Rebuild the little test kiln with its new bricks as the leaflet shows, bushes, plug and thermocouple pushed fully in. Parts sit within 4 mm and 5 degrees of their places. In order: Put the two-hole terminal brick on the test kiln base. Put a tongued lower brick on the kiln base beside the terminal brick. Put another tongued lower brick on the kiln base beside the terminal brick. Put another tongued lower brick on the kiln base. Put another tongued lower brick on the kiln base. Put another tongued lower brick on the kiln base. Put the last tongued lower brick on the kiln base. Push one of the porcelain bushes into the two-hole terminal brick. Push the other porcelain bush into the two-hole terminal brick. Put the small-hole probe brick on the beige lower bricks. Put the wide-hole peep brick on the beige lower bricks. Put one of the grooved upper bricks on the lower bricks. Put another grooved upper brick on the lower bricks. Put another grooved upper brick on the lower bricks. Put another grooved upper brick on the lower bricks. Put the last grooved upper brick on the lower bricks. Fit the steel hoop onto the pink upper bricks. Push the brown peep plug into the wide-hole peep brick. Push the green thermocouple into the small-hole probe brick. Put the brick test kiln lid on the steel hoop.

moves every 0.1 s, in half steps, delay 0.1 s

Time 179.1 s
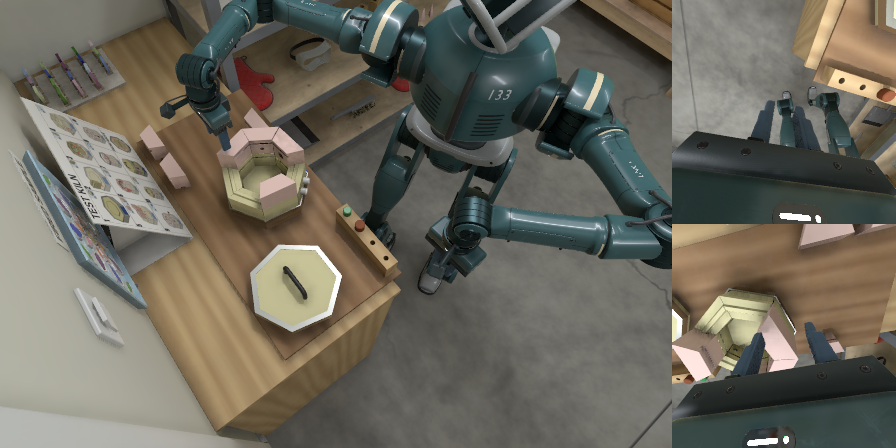C563 R434719417500600500442500582057e462676487 L565724336500600500436500577027e638658323

R428504503500580500500
R426510503500582500500
R428526503500580502500
R430548501500578502500
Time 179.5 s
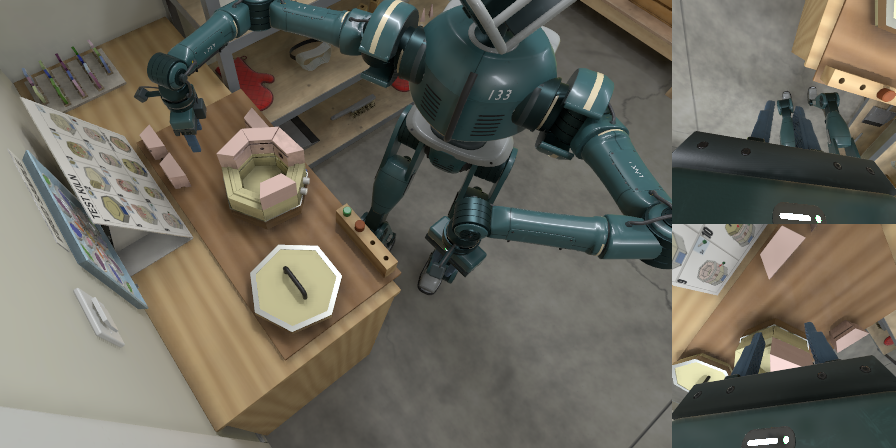C563 R420721418501600499497501600057e460677481 L565724336500600500436500577027e638658323

R430570501500580500500
R426584503500584500500
R428584503500580502500
R438574501500568502500e491520450
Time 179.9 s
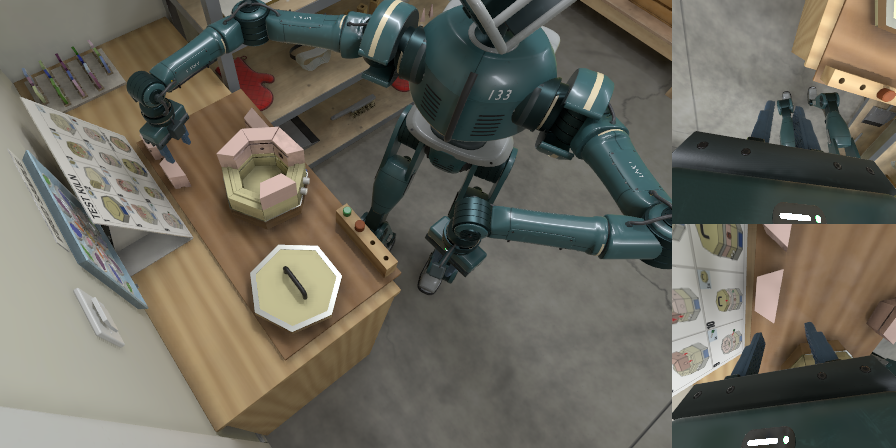C563 R404736419502600499554500584057e457680473 L565724336500600500436500577027e638658323

R454556501500552502500e495512460
R470534500500534502500
R484518500500518502500
hold
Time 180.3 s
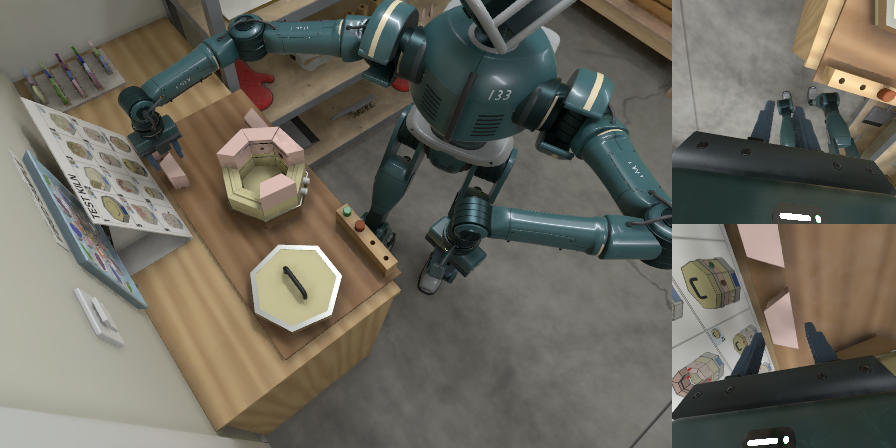C563 R396746419501600499580500560057e456684464 L565724336500600500436500577027e638658323

R498502500
hold
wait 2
R500510500500500502500
R498522502502498502500
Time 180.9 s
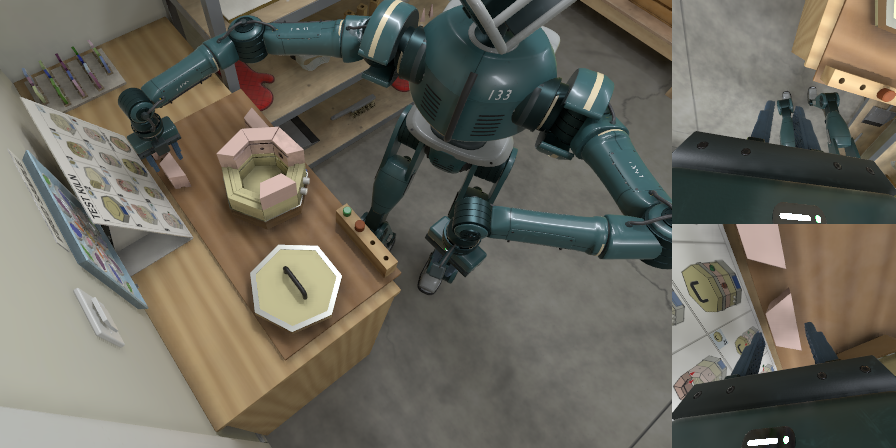C563 R395746419501600499580500560057e455684463 L565724336500600500436500577027e638658323

R498534502
R500538500
R500536498
R500528498
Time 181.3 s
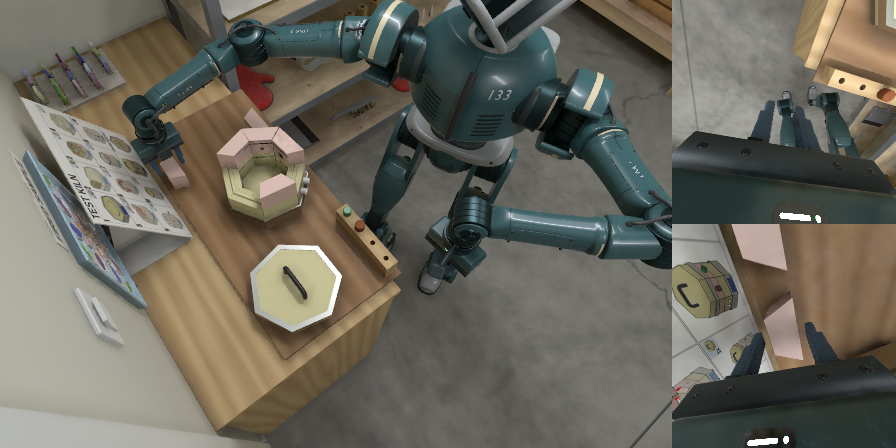C563 R395753419500600500580500560057e456686462 L565724336500600500436500577027e638658323

R500516500
hold
hold
R500500500500500502473
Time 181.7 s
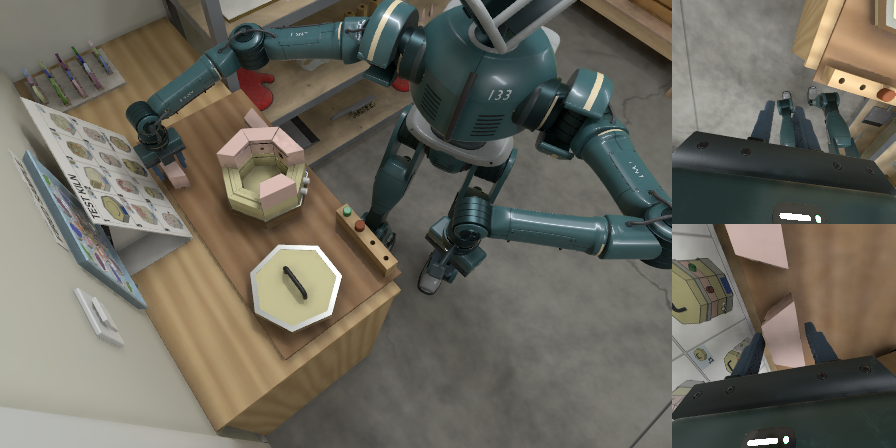C563 R395757419500600499580500560057e456688461 L565724336500600500436500577027e638658323

R500500500
R500500500500500500500
hold
hold
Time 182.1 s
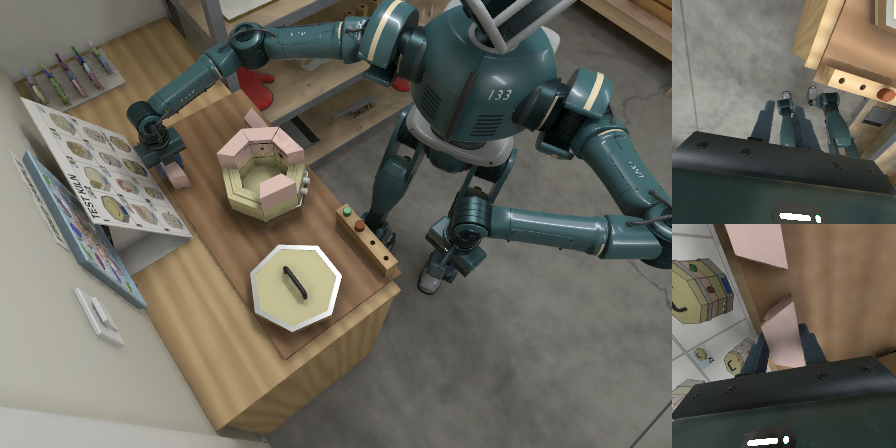C563 R395757419499600500580501560040e456688462 L565724336500600500436500577027e638658323

hold
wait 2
R504484498
R508470496500504500500
R512462494500516500500
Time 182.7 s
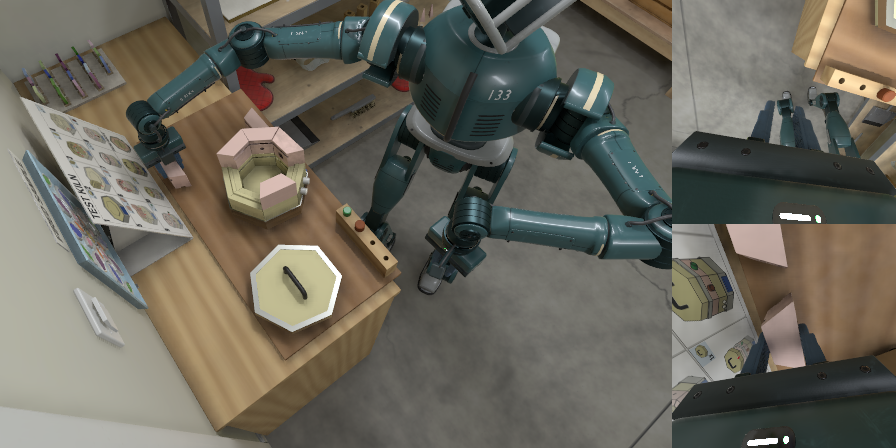C563 R395755419499600500580501560040e456687462 L565724336500600500436500577027e638658323

R520458490498530500500
R534440483500546500500
R546418475500560500500
R558400469500574498500
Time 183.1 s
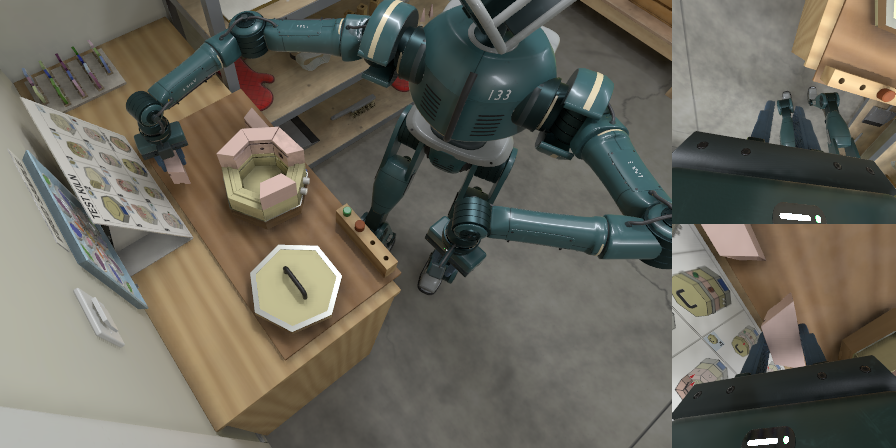C563 R401744416499600500593501537040e456684467 L565724336500600500436500577027e638658323

R565390465500584498500
R567384463500586500500
R567388463500586500500
R567408463500588498500
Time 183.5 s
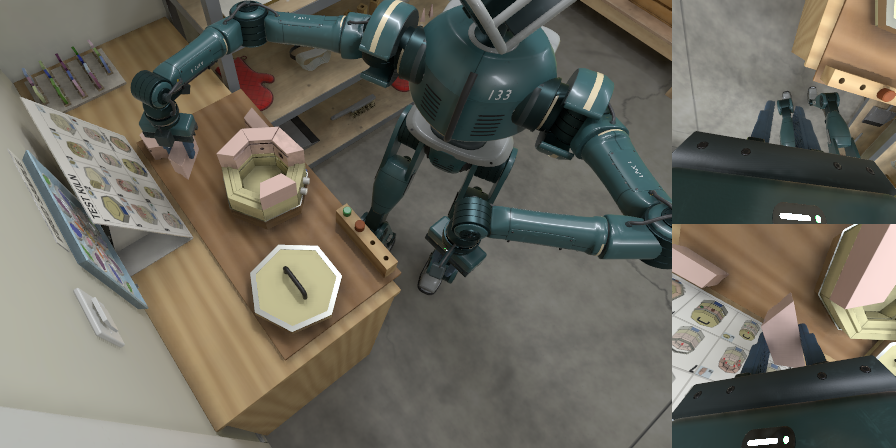C563 R414720408499600500598501479040e456679470 L565724336500600500436500577027e638658323

R569432461500590498500
R571464459500590498500
R573488459500592500500
R571498459500592498500e496498486
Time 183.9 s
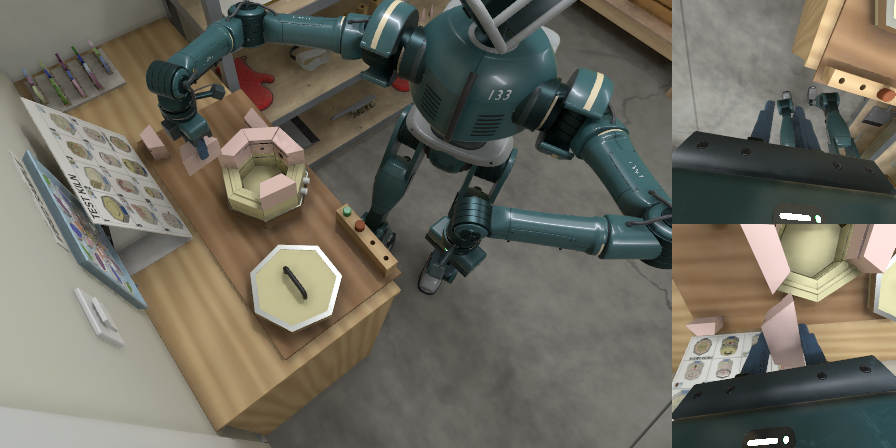C563 R429709400500600500564500423040e456677467 L565724336500600500436500577027e638658323

R569500459498592498500e498496482
R561500465498586500500
R552500471500576500500
R542500475500560498500
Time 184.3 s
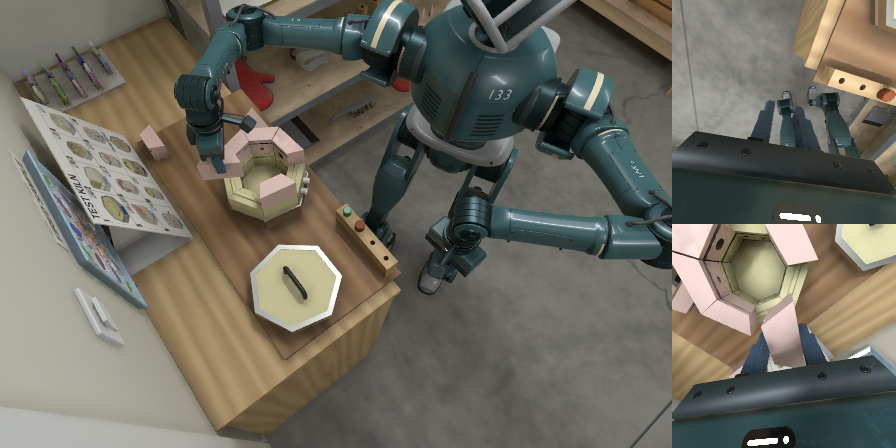C563 R443709392500600499506499400040e455677463 L565724336500600500436500577027e638658323

R536502479500546498500
R534504481500542500500
R532506481500540500500
R524514488500528500500
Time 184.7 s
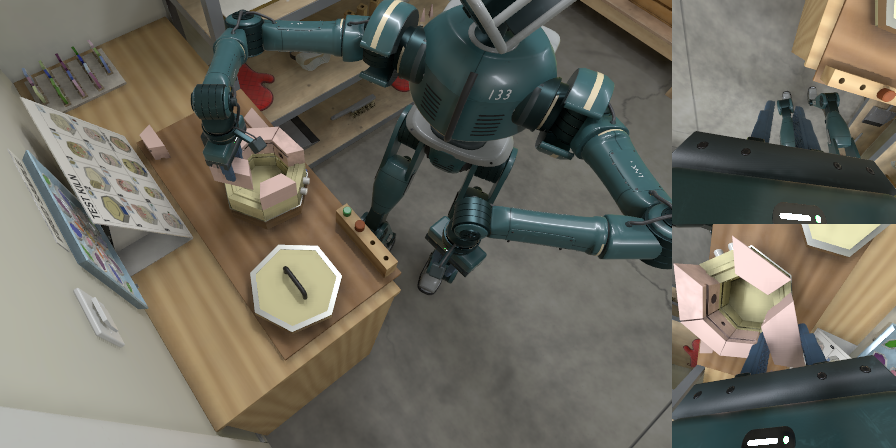C563 R450709388500600499471500404040e455677459 L565724336500600500436500577027e638658323

R512522494500512500500
R504516498
hold
hold
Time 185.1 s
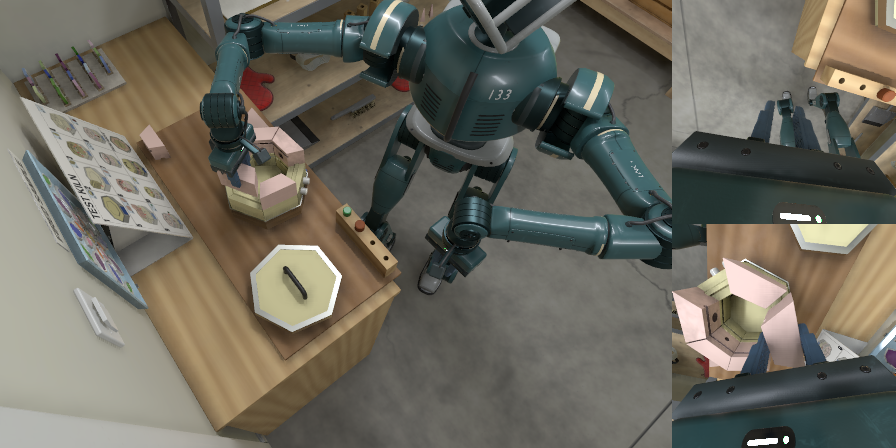C563 R453713386500600499462500407040e455679458 L565724336500600500436500577027e638658323

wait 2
R498508500500502498500
R498518502
R498534502
R500546502
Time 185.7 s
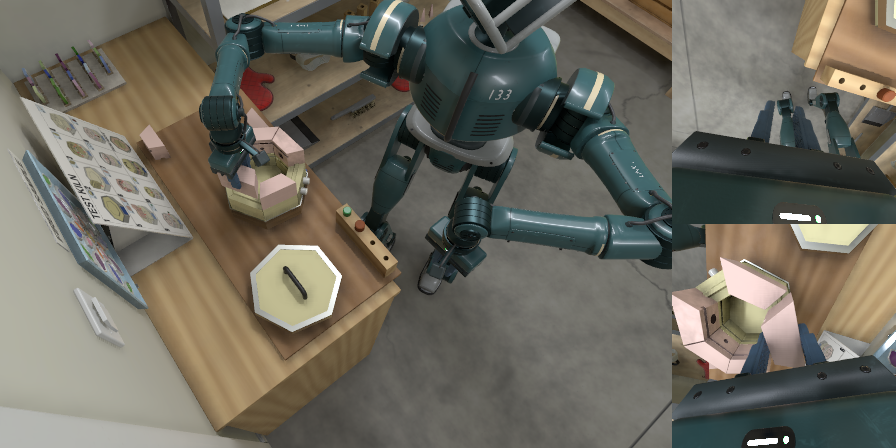C563 R453715386501600499461500408040e455679459 L565724336500600500436500577027e638658323

R502548502
R502540502
R502530504
R500524504
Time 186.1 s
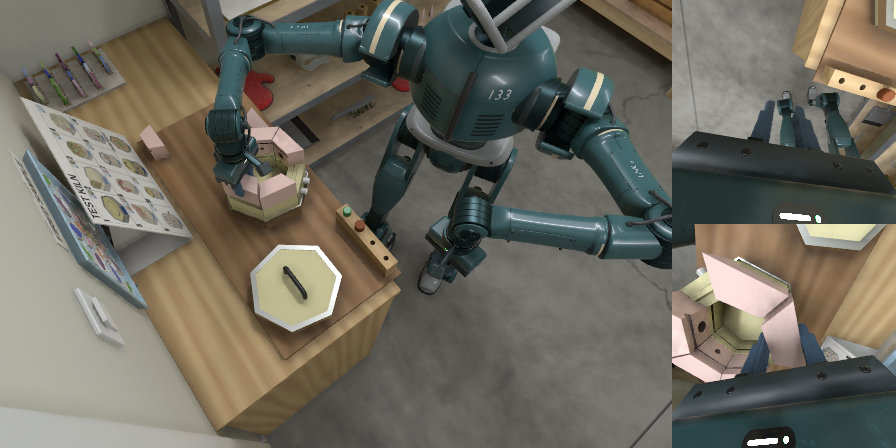C563 R453725387501600500461500408040e455681461 L565724336500600500436500577027e638658323

R500518502
R500516500
R500514500
R500510500
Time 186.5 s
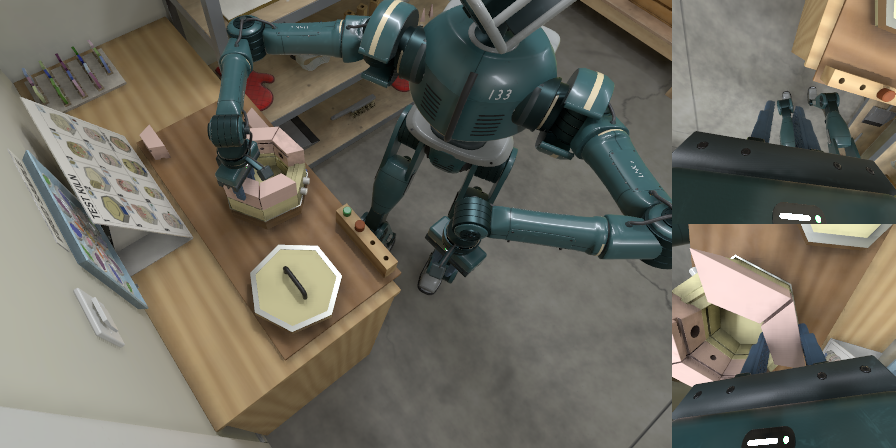C563 R453729387501600500461500408040e455683462 L565724336500600500436500577027e638658323

hold
R502502500
hold
hold
R500502500500500498511
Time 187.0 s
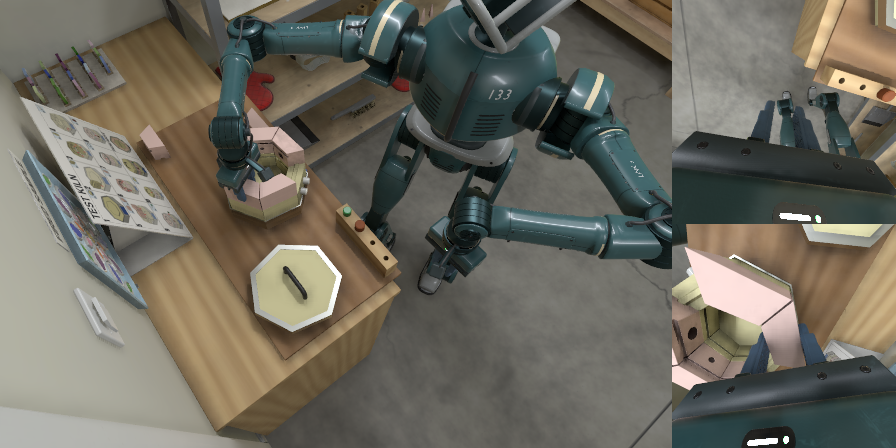C563 R453730387501600499461500408040e455683462 L565724336500600500436500577027e638658323

hold
hold
hold
R500496500
R500482500
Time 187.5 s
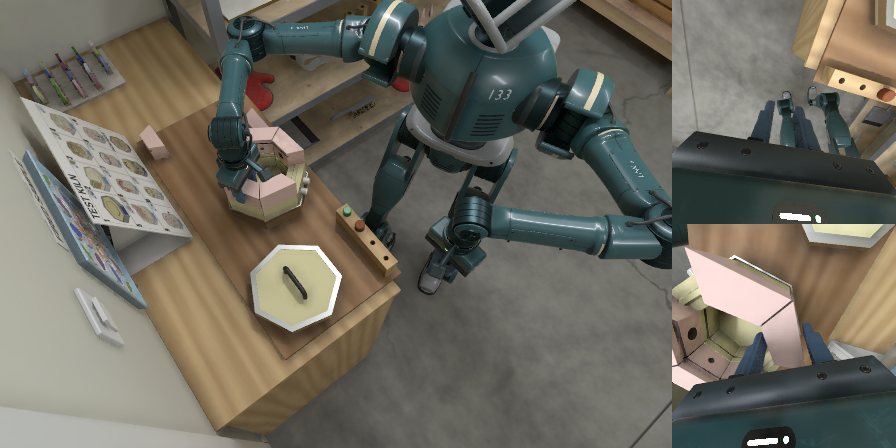C563 R453730387502600499461500408051e455683462 L565724336500600500436500577027e638658323

R500466502500500500506
R500460506500494502500
R498460516500486502500
R499468534500470500500
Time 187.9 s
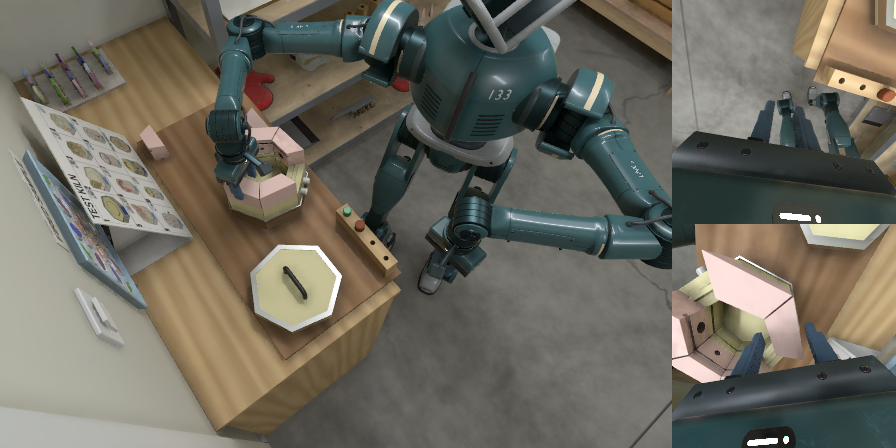C563 R453724387501600499463500407057e455682462 L565724336500600500436500577027e638658323

R497476548500458498500
R497488546500458500500
R499494538500458500500
R499498546500444500500
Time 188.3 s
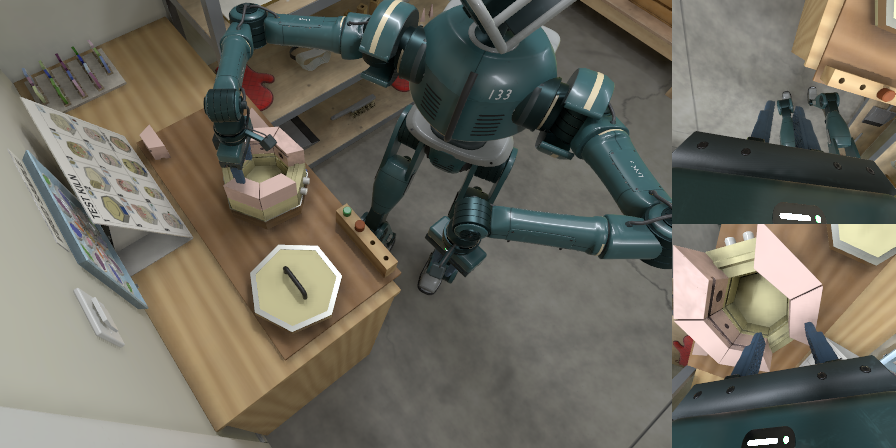C563 R453719396501600499488500401057e456679470 L565724336500600500436500577027e638658323

R495500564500428500500
R495500580500416500500
R495500588500410500500
R493500590500406500500
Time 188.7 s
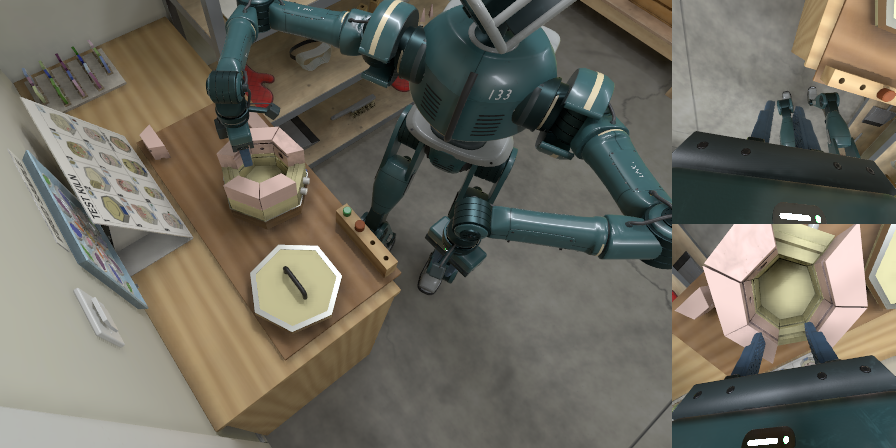C563 R452719409501600500537499407057e460677482 L565724336500600500436500577027e638658323

R493500590500404500500e545482583
R493500590500406500500e551488577
R495500586500410500500
R495504568502424500500
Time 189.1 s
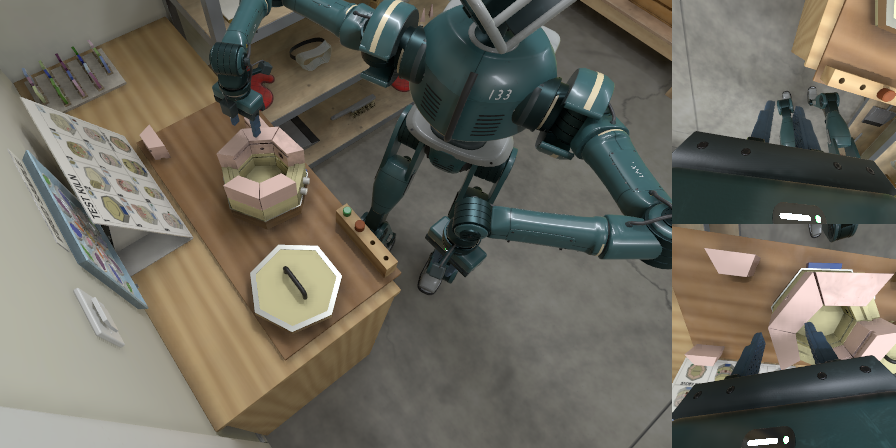C563 R451719428500600500587500452057e470672500 L565724336500600500436500577027e638658323

R495510552502438500500
R497522544500450500500
R497538546500454500500
R495566556500446500500
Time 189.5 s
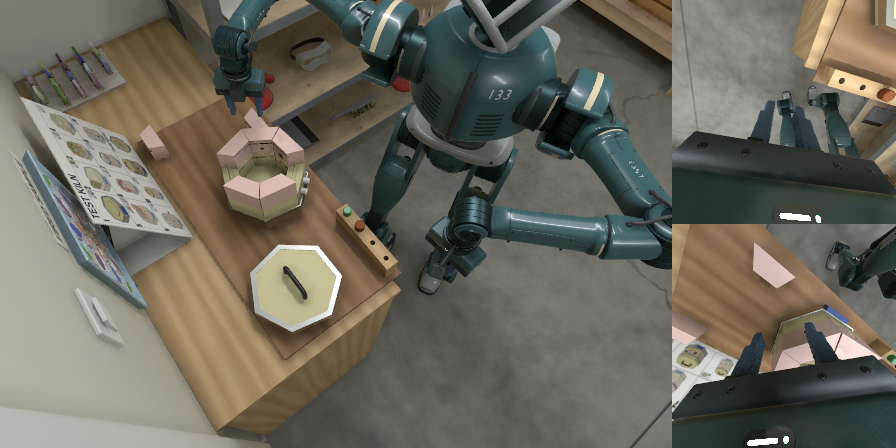C563 R450721441500600500600500498057e479670510 L565724336500600500436500577027e638658323

R495588566500434500500e543494533
R495588566500434500500e538498529
R495578556500440500500
R497556540500456500500
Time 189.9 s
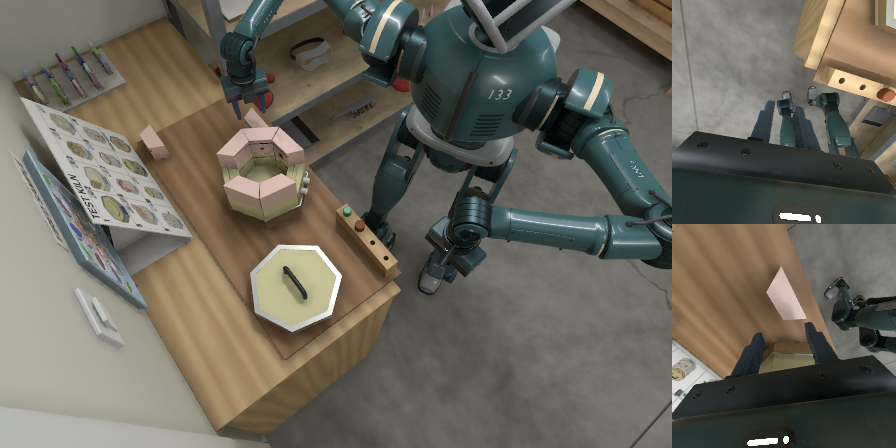C563 R449738453499600500592501540057e487668517 L565724336500600500436500577027e638658323

R498534524500472500500
R500514512500486500500
hold
hold
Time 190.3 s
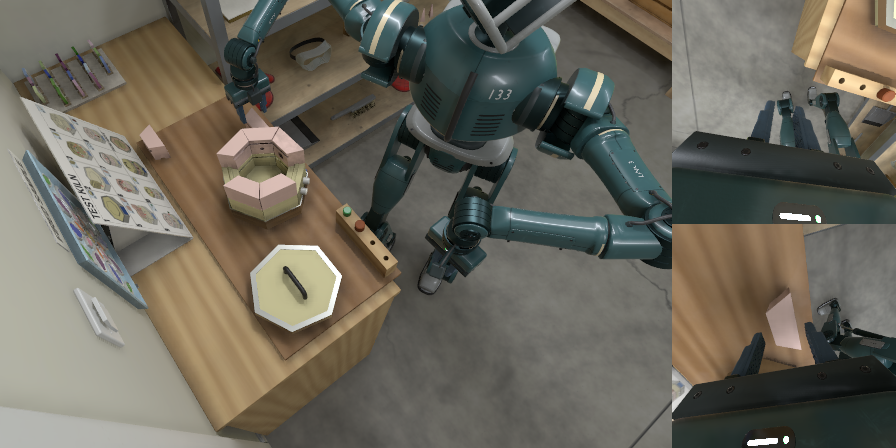C563 R449746460499600500579501561057e490667518 L565724336500600500436500577027e638658323

R500500500
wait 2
R500512498
R500524498500502502500
R500534500
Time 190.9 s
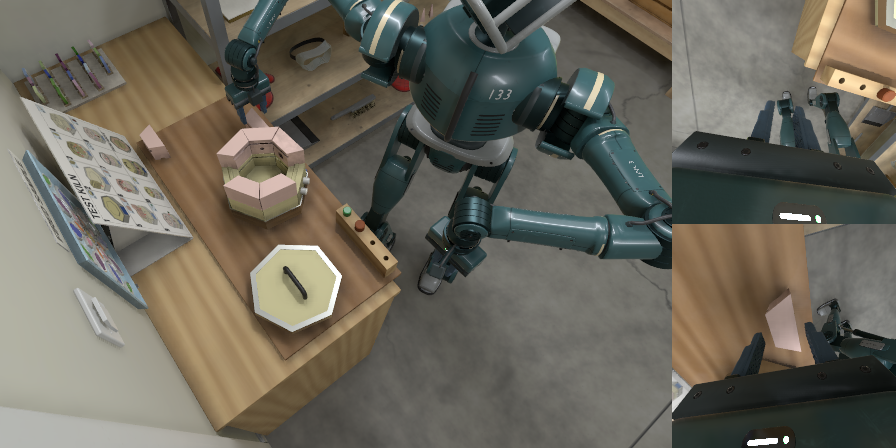C563 R449748459499600500580501561057e489667518 L565724336500600500436500577027e638658323

R500538500
R498536500
R500530500e490512492
R500516500
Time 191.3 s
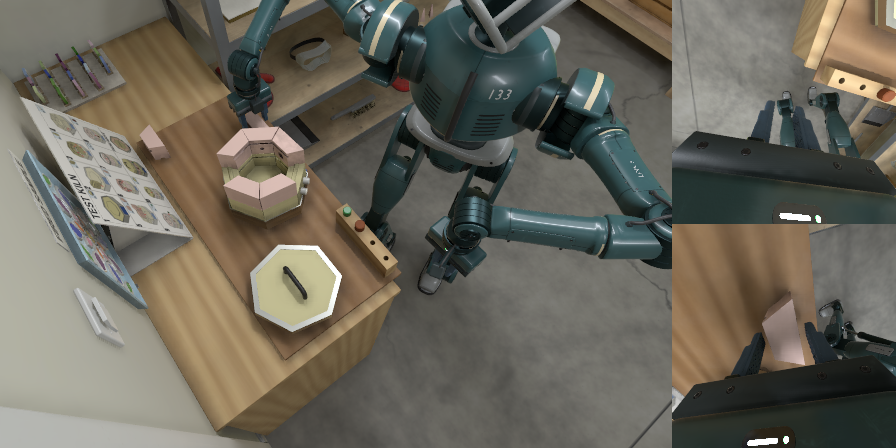C563 R448756460499600500580501560057e486668516 L565724336500600500436500577027e638658323

hold
hold
R500500500500500500473 L500500500500498500500
hold
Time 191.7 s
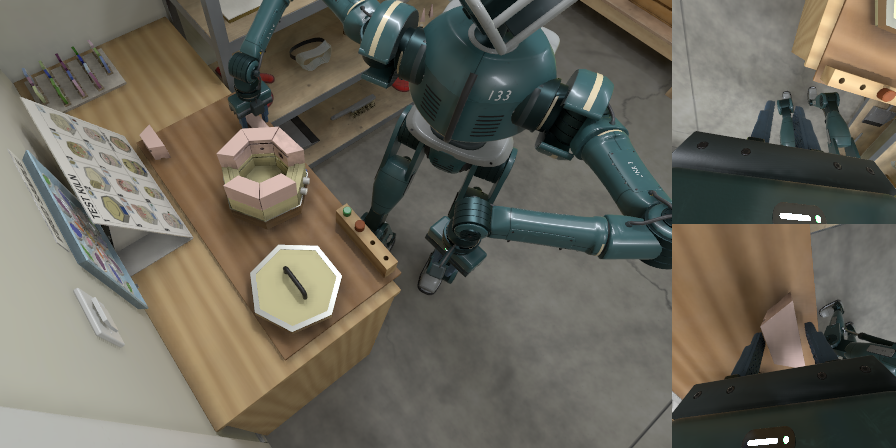C563 R448757460499600500580501560057e486669516 L565724336500600500436500577027e638658323

hold
hold
hold
hold
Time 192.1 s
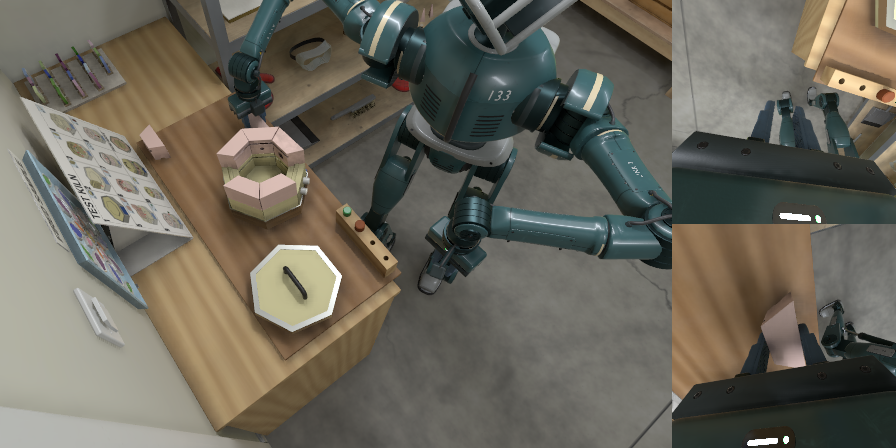C563 R448757460499600500580501560040e486669516 L565724336500600500435500576027e638658323

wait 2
R502484496
R504462492
R512430482500506500500
R518402470500514500500
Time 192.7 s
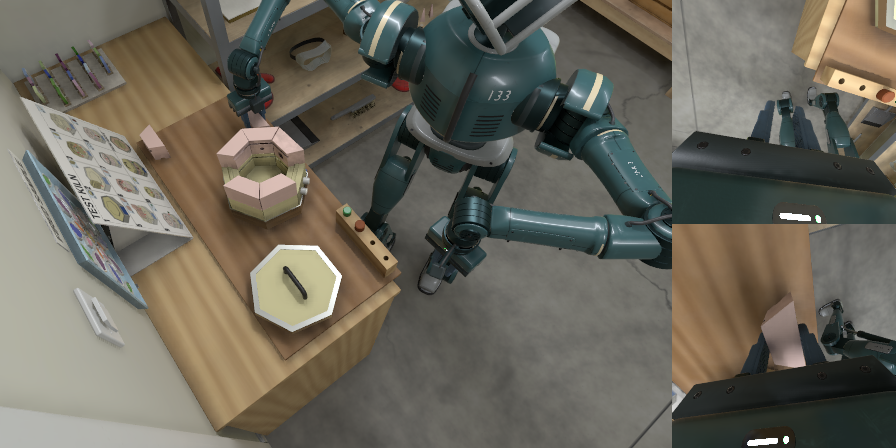C563 R449752458499600500580501560039e487668516 L565724336500600500435500576027e638658323

R523384462500518500500e508500506
R525376458500518498500e494510496
R525374456500518498500e480510486
R525382456500518498500e470508478
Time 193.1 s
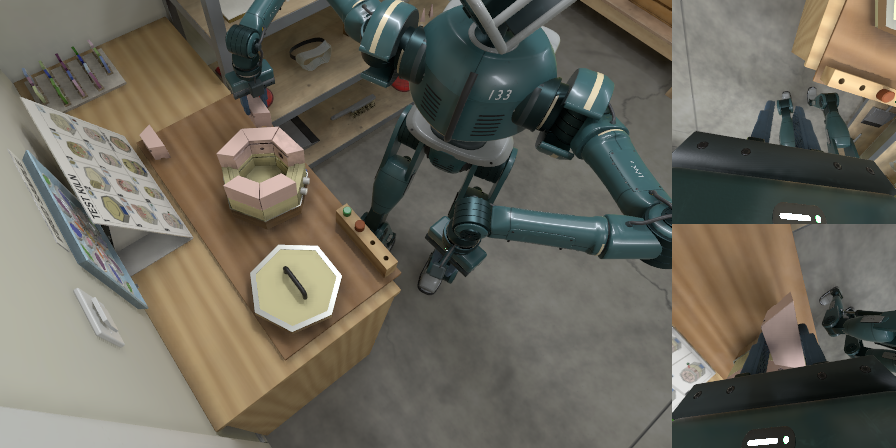C563 R454727450499600500587501549039e489668517 L565724336500600500435500576027e638658323

R529408452500520500500
R533440443500524500500
R545470419500532498500
R556488399500540498500
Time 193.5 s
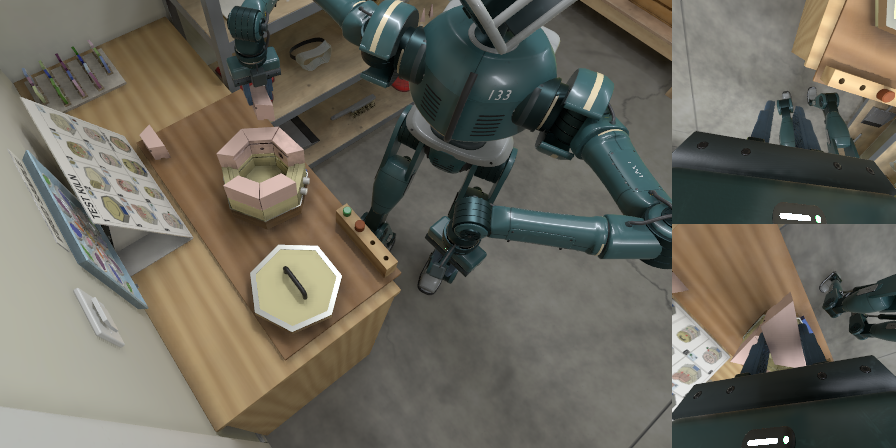C563 R460709439499600500594501534039e481669512 L565724336500600500435500576027e638658323

R564498389500546500500
R564500391498546500500
R553500411498540498500
R541500431498534498500
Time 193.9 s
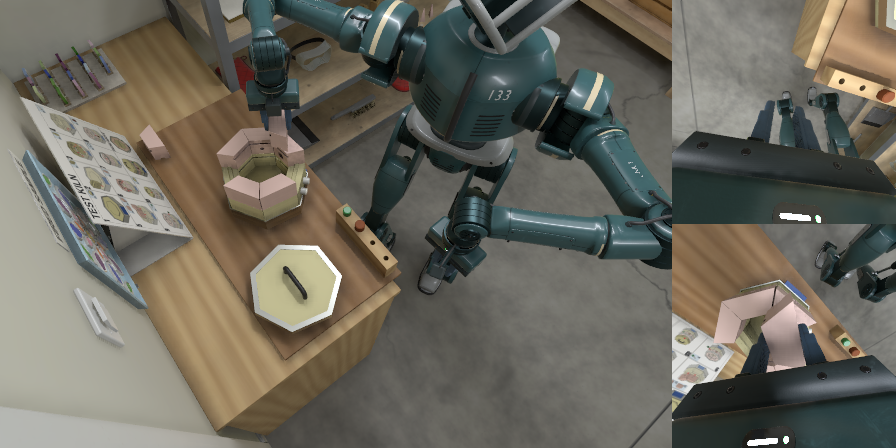C563 R474709416500600500600500503039e464674490 L565724336500600500435500576027e638658323

R535504441500528500500
R531508445500520500500e477510428
R521516462500512500500
R510520482498506500500
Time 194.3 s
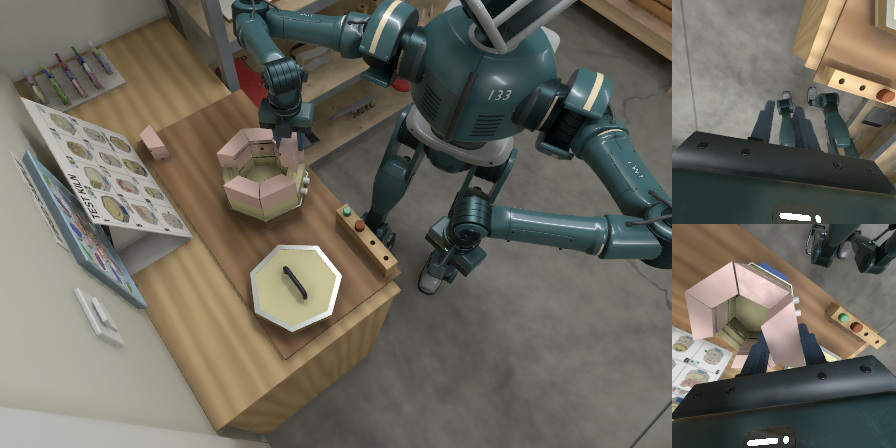C563 R480710404500600500599500485039e457678472 L565724336500600500435500576027e638658323

R504516496
hold
hold
hold
hold
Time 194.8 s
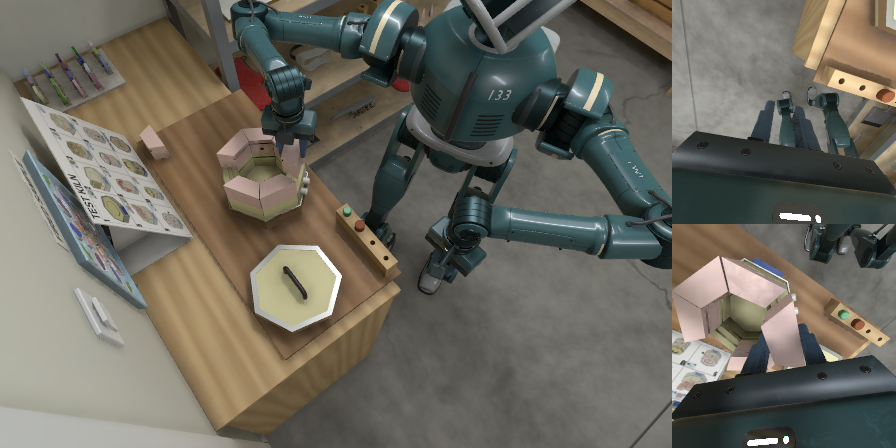C563 R481713403500600499599500484039e456678471 L565724336500600500435500576027e638658323

R500502500502500500500
R500510502502502500500
R498522502502502500500
R498534500
R498544500
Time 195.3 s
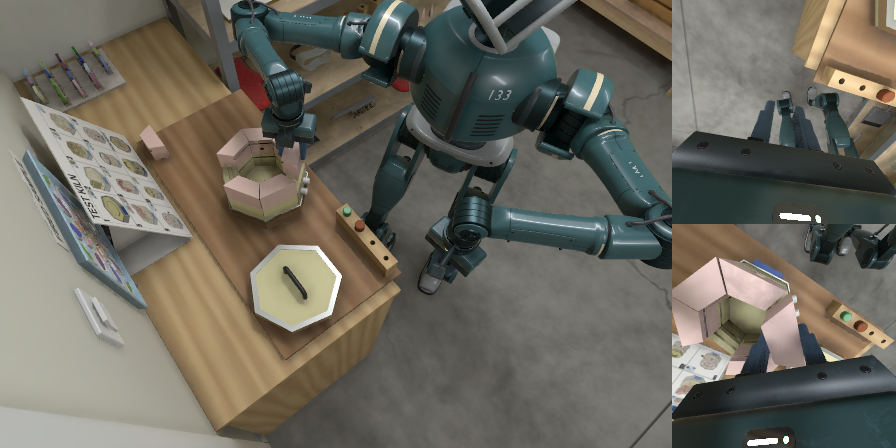C563 R481716403500600501598500483039e456679471 L565724336500600500435500576027e638658323

R500548500
R498542500
R496532500
R496524502
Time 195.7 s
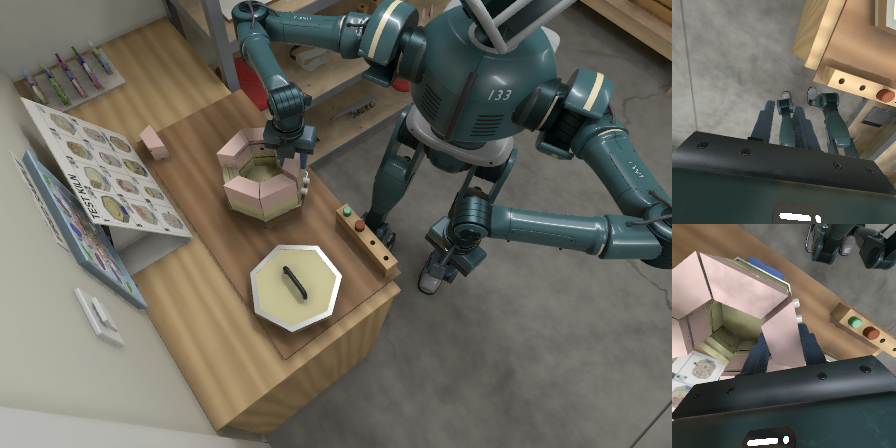C563 R481726403500600501599500483039e457681472 L565724336500600500435500576027e638658323

R498520502
R498516500
R500512498
R500506500
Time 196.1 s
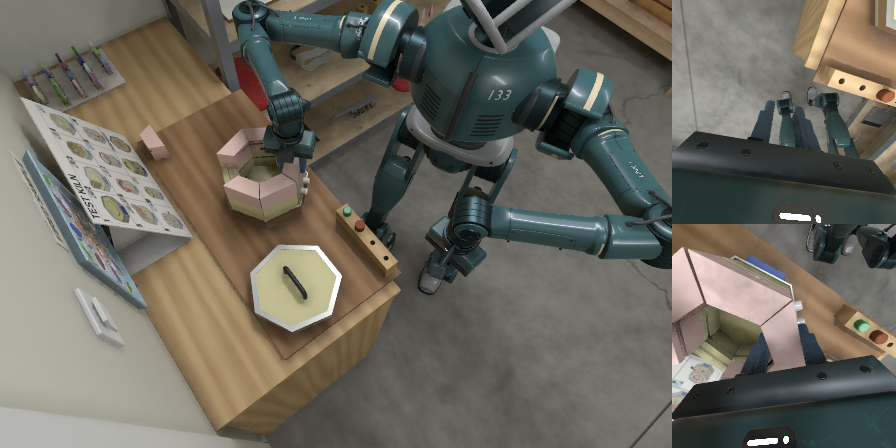C563 R480730403500600501598500483039e457681474 L565724336500600500435500576027e638658323

hold
hold
R500502500500500500511
hold
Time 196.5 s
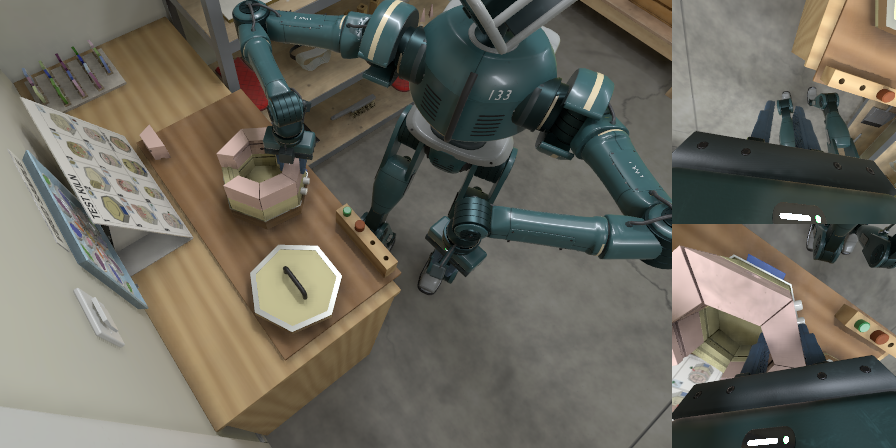C563 R480730403500600500598500483040e457681474 L565724336500600500435500576027e638658323

hold
hold
R500492500
R500478500
R496464500500502500506
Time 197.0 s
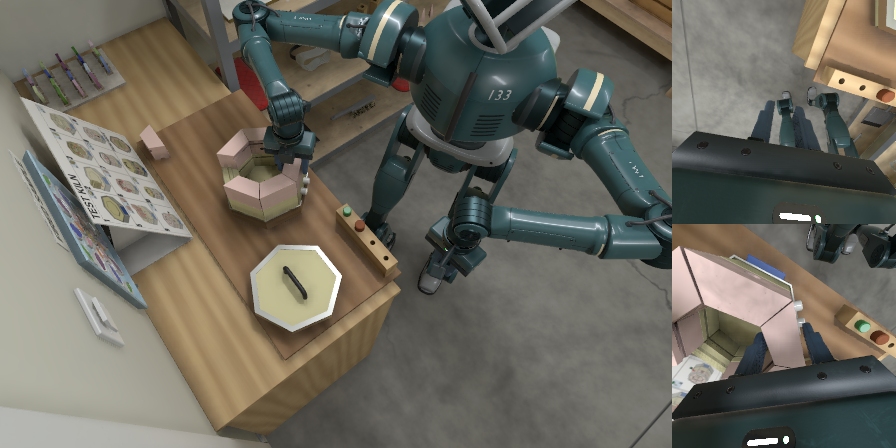C563 R480730403500600500598500483050e457681474 L565724336500600500435500576027e638658323

R492458502500504500500
R476464508500514500500
R454472517498528500500
R444482521496534502500
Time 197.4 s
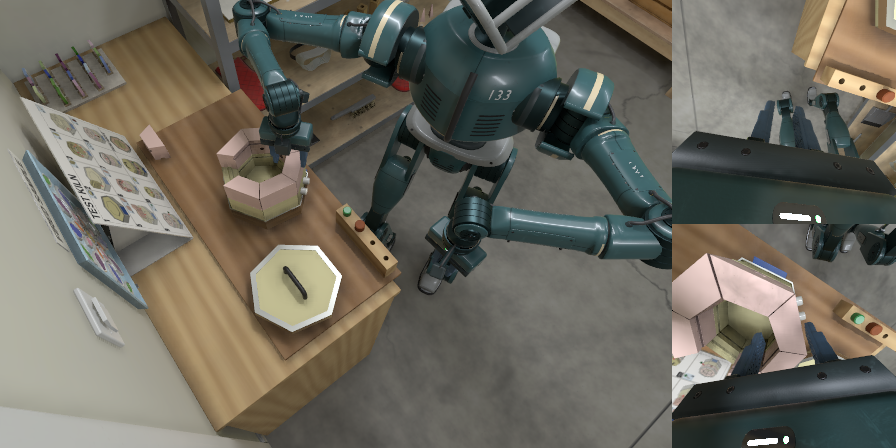C563 R478722404500600500598500478056e457680475 L565724336500600500435500576027e638658323

R448488519496530502500
R448494519496532502500
R440498521496540502500
R422498525496554504500
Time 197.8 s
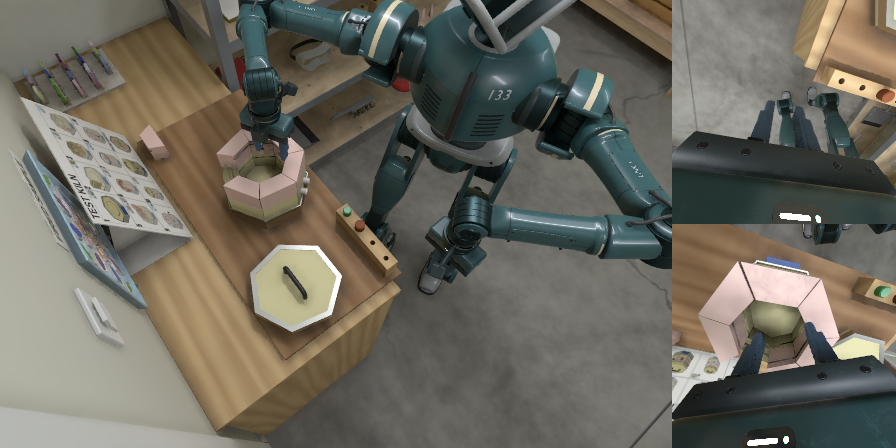C563 R466719408499600497590500455056e460677483 L565724336500600500435500576027e638658323

R401500534494566506500
R385500542494576506500
R377500546494578508500
R379504544496578510500
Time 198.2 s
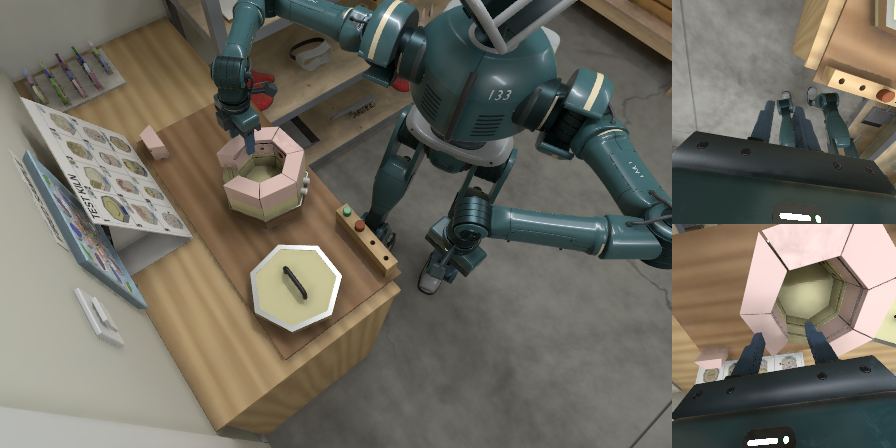C563 R446719415494600495560500420056e464674491 L565724336500600500435500576027e638658323

R383514542498574510500
R389528540498570508500
R389546542500570510500
R389558542502570510500
